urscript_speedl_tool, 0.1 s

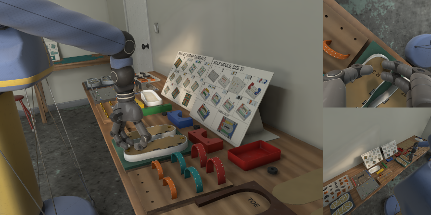R -142 435 885, 0 100 0, -82 0 57, 19, tips 0 -21 159, 15 20 160, -15 20 160. Base. Camera 474, -3 32 95, 100 9 0

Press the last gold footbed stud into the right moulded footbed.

speedl(in_tool([0.000, 0.000, 0.000, 0.00, 0.00, 0.00]), a=5)
rq_move(222)
set_thumb([0.000, 0.000, 0.000])
set_index([0.000, 0.000, 0.000])
set_middle([0.000, 0.000, 0.000])
set_base([0.000, 0.000, 0.00])
